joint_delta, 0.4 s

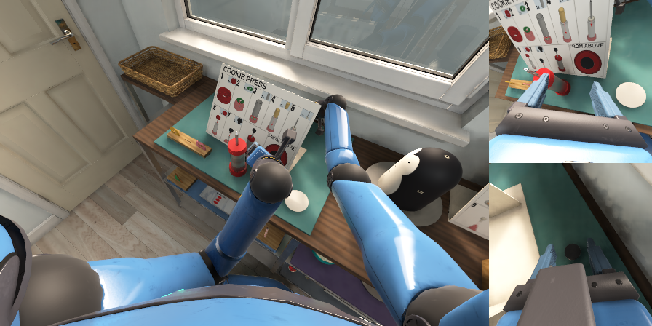R joints 5 51 44 36 -67 -55, 816 -162 69, 51 50 -71, 70 -72 0, 60. L joints -49 18 135 -38 -111 162, 462 -29 220, 76 0 -64, -40 -78 -48, 78. Torso joints 567. Base. Camera 103 5 683, 58 4 -81, 7 -100 0

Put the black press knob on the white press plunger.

R499507460508527480500 L500499500501501501500 B500500500
